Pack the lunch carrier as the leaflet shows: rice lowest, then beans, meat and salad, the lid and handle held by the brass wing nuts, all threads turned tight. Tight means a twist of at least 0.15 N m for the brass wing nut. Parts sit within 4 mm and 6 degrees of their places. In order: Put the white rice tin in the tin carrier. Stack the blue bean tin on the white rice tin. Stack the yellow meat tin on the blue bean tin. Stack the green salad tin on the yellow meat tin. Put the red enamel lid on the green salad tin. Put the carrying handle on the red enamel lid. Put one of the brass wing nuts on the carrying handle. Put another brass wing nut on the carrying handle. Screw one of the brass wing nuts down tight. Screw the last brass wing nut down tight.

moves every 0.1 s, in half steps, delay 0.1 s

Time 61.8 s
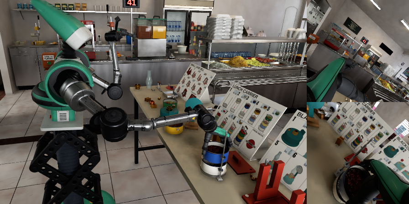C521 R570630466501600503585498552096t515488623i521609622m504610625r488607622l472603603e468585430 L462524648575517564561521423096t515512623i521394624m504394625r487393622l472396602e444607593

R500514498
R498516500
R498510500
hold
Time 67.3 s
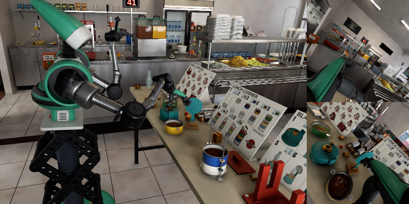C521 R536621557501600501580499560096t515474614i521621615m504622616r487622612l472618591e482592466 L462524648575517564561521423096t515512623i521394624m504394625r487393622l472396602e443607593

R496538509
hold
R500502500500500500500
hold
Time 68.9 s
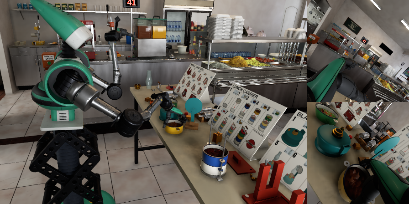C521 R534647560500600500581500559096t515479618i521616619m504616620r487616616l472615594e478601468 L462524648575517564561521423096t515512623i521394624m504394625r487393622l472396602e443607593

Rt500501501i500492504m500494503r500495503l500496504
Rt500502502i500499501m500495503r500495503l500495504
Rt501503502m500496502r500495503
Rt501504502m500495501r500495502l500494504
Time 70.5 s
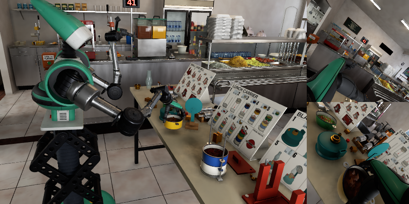C521 R532636557500600500581500559096t516485621i521608623m504606625r487603621l472601604e479599465 L462524648575517564561521423096t515512623i521394624m504394625r487393622l472396602e443607593

R467414433e496470436
R470416428500502500500e491468434
R479418423
R487420421
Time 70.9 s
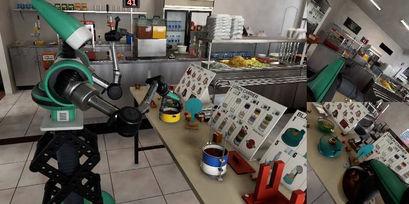C521 R526619544501600501581499559096t516485622i521609623m504606625r487603621l472601604e479593453 L462524648575517564561521423096t515512623i521394624m504394625r487393622l472396602e444607593

R499420419500502500500
R507422419
R519426417498504502500t497513503m501494501r501495501
R531428417
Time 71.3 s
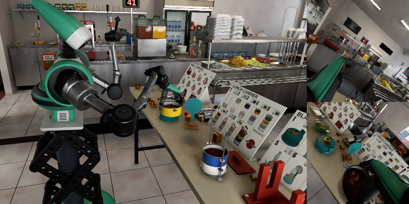C521 R526603527501600501582499558096t516485622i521609623m504606625r487603621l472601604e476586440 L462524648575517564561521423096t515512623i521394624m504394625r487393622l472396602e444607593

R541432419500504500500
R550436421
R559442424500504500500
R565450426
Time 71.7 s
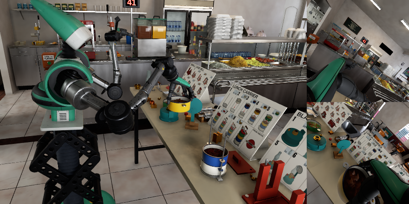C521 R535590511501600501583499556096t515485621i521609623m504606625r487603621l472601604e473579433 L462524648575517564561521423096t515512623i521394624m504394625r487393622l472396602e444607593

R572456429500504500500
R576462430
R581470432500502498500e515476513
R582478431500502498500
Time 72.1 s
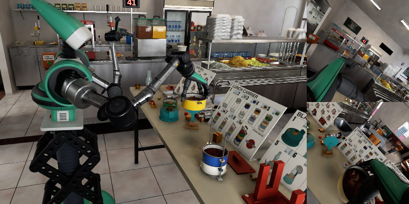C521 R551582496500600501584499554096t515485622i521609623m504607625r487603621l472601604e474575434 L462524648575517564561521423096t515512623i521394624m504394625r487393622l472396602e444607593

R584488431
R582498431498504498500
R573512435
R562520439t499513503i498490503r501494501
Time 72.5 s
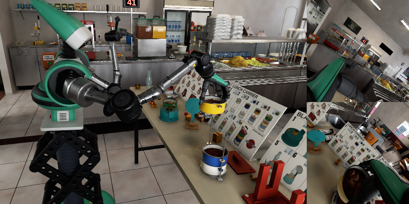C521 R568581482500600501585499552096t515485622i522609623m504607625r487604621l472601604e479571440 L462524648575517564561521423096t515512623i521394624m504394625r487393622l472396602e444607593

R545522451
R530518466500500498500
R513508483
hold
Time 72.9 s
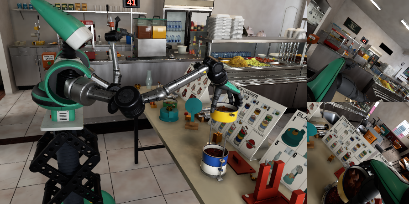C521 R577585473500600501585499552096t515485622i521608623m504607625r487604621l472601604e481569444 L463524648575517564561521423096t515512623i521394624m504394625r487393622l472396602e444607593

R498498500
hold
R498498498
R487498486
R475500474t497512502i499491503
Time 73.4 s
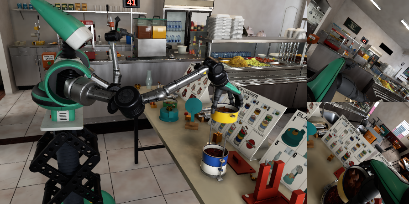C521 R577586473501600501585499552096t515485622i521608623m504607625r487604621l472601604e481569444 L462524648575517564561521423096t515512623i521394624m504394625r487393622l472396602e444607593

R469510465
R469522467500498500500
R480534479m501492501r502492502
R493540493
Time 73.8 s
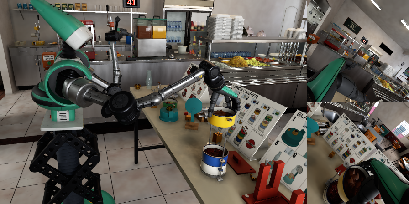C521 R572588467501600501585499552096t516486622i521610623m504608625r487604621l472601604e477572437 L462524648575517564561521423096t515512623i521394624m504394625r487393622l472396602e444607593

R500538500
R500528500
R498514500t496509501r501493502
hold
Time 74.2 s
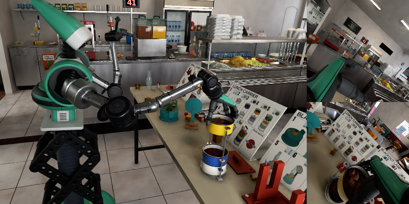C521 R571596466501600501585499553096t516486622i521610623m504608625r488604622l472601604e474576434 L463524648575517564561521423096t515512623i521394624m504394625r487393622l472396602e444607593

R498496500
hold
hold
hold
R500500502
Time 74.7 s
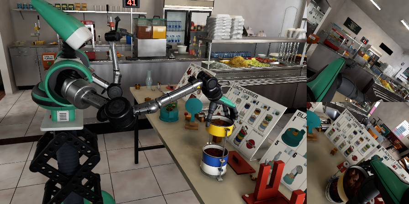C521 R571597466501600501585499553096t515487622i521609623m504607625r488604622l472601604e474576434 L462524648575517564561521423096t515512623i521394624m504394625r487393622l472396602e444607593

R500502502r501495501
R500508502
R498510502t498510502
R498510500
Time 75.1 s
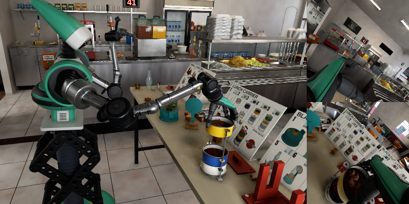C521 R571598466501600501585499553096t514486621i521609623m504607625r488604622l472601604e474577434 L462524648575517564561521423096t515512623i521394624m504394625r487393622l472396602e444607593

R498510498
R500504500
hold
hold
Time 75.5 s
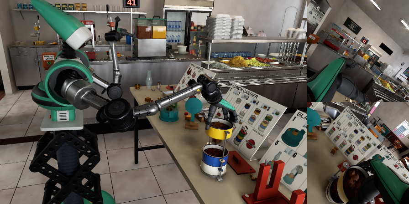C521 R571601466501600501585499553096t515486621i521608623m504607625r488604622l472601604e474578434 L462524648575517564561521423096t515512623i521394624m504394625r487393622l472396602e444607593

hold
hold
Rt499510502
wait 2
R498510500
R498524500
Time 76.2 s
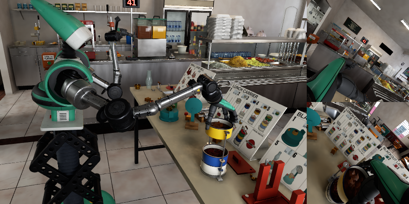C521 R571600466501600501585499553096t515486621i521608623m504606625r488604622l472601604e474578434 L462524648575517564561521423096t515512623i521394624m504394625r487393622l472396602e444607593

R498544500e490510492
R498554500
R498560500
R500556500
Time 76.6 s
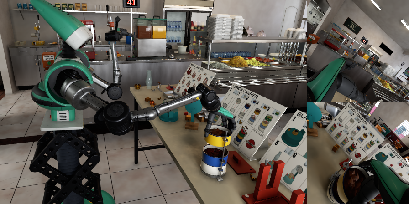C521 R571611466501600501585499553096t515486621i521608623m504606625r488604622l472601604e472580433 L462524648575517564561521423096t515512623i521394624m504394625r487393622l472396602e443607593

R500544500
R498532500
R498522500
R498516500
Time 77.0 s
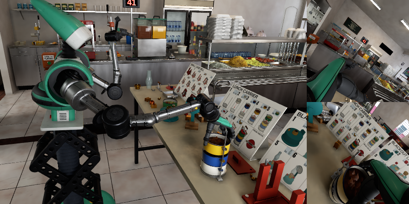C521 R571620466501600501585499553096t515486621i521608623m504606625r488604622l472601604e471583432 L463524648575517564561521423096t515512623i521394624m504394625r487393622l472396602e443607593

R498508500
hold
hold
R500498500500500502500
R500500500t499508502i499494502m500495501r501496501l501499501
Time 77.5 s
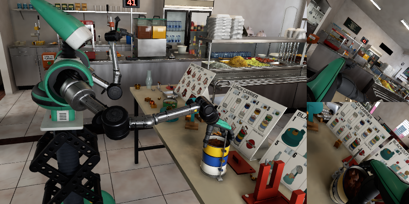C521 R571622466501600501585499553096t515486621i521608623m504607625r488604622l472601604e470584432 L462524648575517564561521423096t515512623i521394624m504394625r487393622l472396602e443607593

Rt500503501i500498501m500498500r500499500l500500501
Rt500499500i500501500m500501500r500501500l500501500
Rt500499499i500501499m500501499r500502500l499502498
Rt500498499i500503499m500502499r500502500l500501499
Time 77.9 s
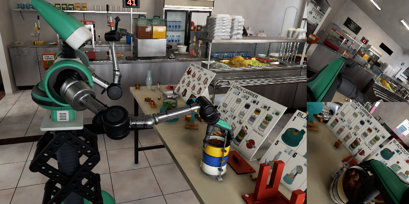C521 R571622466501600501585499553096t516485621i522610622m504607625r488604622l472601604e470584432 L462524648575517564561521423096t515512623i521394624m504394625r487393622l472396602e443607593

Rt499498498i500505497m500503498r500502499
Rt499496497i500508495m500507496r500507496l500507495
Rt502490495i500511492m500511493r500512492l499515490
Rt499493496i500512490l499514491
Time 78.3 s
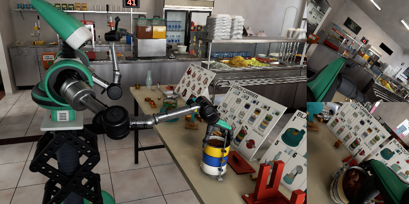C521 R571622466500600501585499553096t515482619i521612622m504611623r488608621l473600604e470584433 L462524648575517564561521423096t515512623i521394624m504394625r487393622l472396602e443607593

Rt497496498i500507494r500508495l500508494
Rt499500499i500500499l500505496
hold
Ri500497502
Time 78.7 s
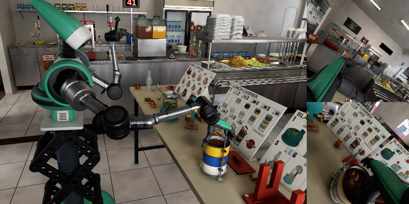C521 R571622466500600501585499553096t514475616i521622614m504620617r488619614l472614595e471584433 L462524648575517564561521423096t515512623i521394624m504394625r487393622l472396602e443607593

Rt500499500
Rl500501499
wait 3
R500496500
R500482500
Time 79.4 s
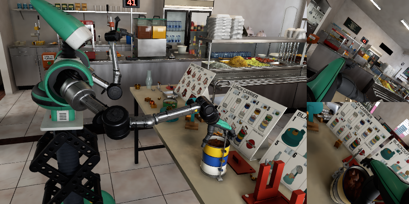C521 R571622466500600501585499553096t515474616i521619616m504620617r488620613l472617592e471584433 L462524648575517564561521423096t515512623i521394624m504394625r487393622l472396602e443607593

R500464500
R500446500
R498432498t500498499i500501499m500501499r500502499l500501499
R498412498
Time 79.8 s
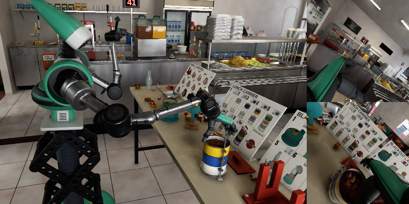C521 R571614466500600501585499553096t515474616i521619616m504620617r488620613l472617592e471582433 L462524648575517564561521423096t515512623i521394624m504394625r487393622l472396602e443607593

R498396500t500499499
R497386507t500500499
R492388520
R480406555501500496500e512470508
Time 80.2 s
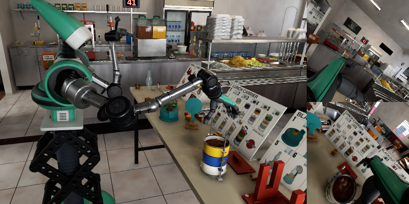C521 R570593467500600501585499553096t515473614i521620615m504621616r488622612l472618592e474576435 L462524648575517564561521423096t515512623i521394624m504394625r487393622l472396602e443607593

R467428592500498490500e502486500
R457450614502498477500
R454460619504498467500
R451474615508496456500
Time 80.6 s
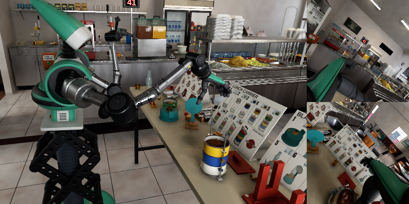C521 R564579486512599502584489553096t515474614i521620615m504621616r488622612l472618592e475573435 L462524648575517564561521423096t515512623i521394624m504394625r487393622l472396602e444607593

R452482613513494449500
R454490609516494448500
R452494611519492450500
R451498617522490455500
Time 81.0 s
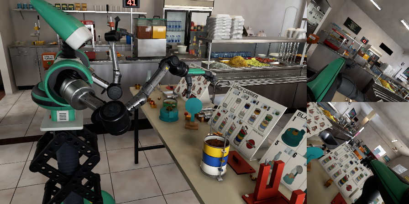C521 R555575509545589511572456553096t515474614i521620615m504621616r488622612l472618592e470578430 L462524648575517564561521423096t515512623i521394624m504394625r487393622l472396602e444607593

R450502624523490463500e505548526
R455508625521490482500
R459512624513490502500
R463516623502490522500
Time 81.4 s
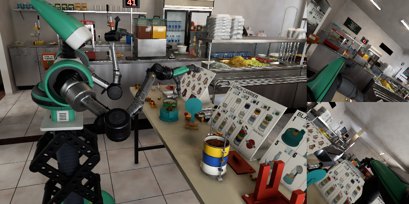C521 R546575534560575527558435550096t515474614i521620615m504621616r488622612l472618592e471588435 L462524648575517564561521423096t515512623i521394624m504394625r487393622l472396602e444607593

R465520623493490538500
R467526616483492548500
R470534608477494549500
R471546601473494548500
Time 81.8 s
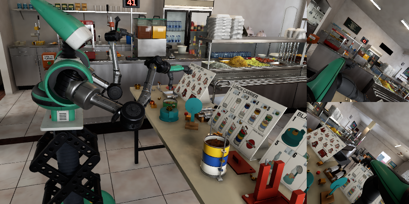C521 R539580556540588526568453556096t515474614i521620615m504621616r488622612l472618592e482589457 L462524648575517564561521423096t515512623i521394624m504394625r487393622l472396602e444607593

R472560599472494546500e521466618
R475578592475496537500e508478606
R479594579477496529500e497496588
R484602556485498517500e489518557
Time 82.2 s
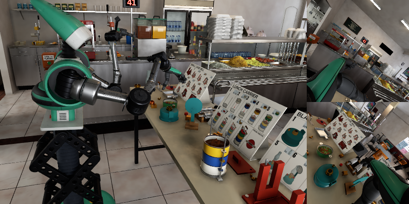C521 R531595578507600506576491565096t515474614i521620615m504621616r488622612l472618592e487582482 L462524648575517564561521423096t515512623i521394624m504394625r487393622l472396602e443607593

R492592534493498507500
R495574515498500502500
R495554507
R499526504
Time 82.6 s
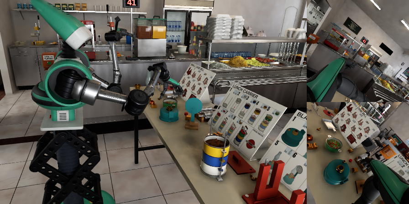C521 R529613584500600500575500566096t515474614i521620615m504621616r488622612l472618592e484587490 L462524648575517564561521423096t515512623i521394624m504394625r487393622l472396602e443607593

R500510502
hold
hold
hold
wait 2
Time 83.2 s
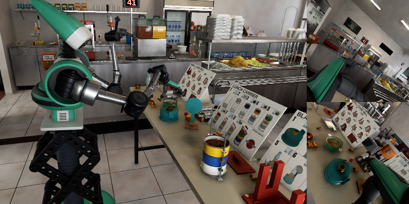C521 R529615584500600500575500566096t515474614i521620615m504621616r488622612l472618592e484589490 L462524648575517564561521423096t515512623i521394624m504394625r487393622l472396602e443607593

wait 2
B501503500
B504511500
R500500500 B508523500
B513535500
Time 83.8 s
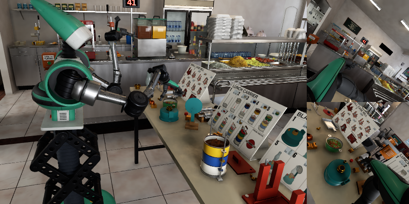C521 R529614586500600501575499566096t515474614i521620615m504621616r488622612l472618592e484589492 L462523649575516564561521423096t515512623i521394624m504394625r487393622l472396602e444607594

B517545500
B520553500
B522559499
B523563499
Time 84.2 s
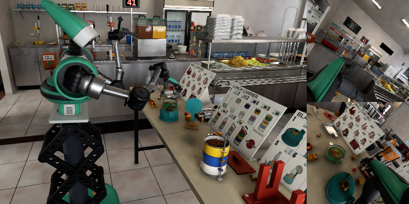C521 R530615607500600500575500566096t515474614i521620615m504621616r488622612l472618592e485589510 L464524671575517564561521423096t515512623i521394624m504394625r487393622l472396602e445607612

B523564499
R500500502 B523562500
B521558500
B519551500
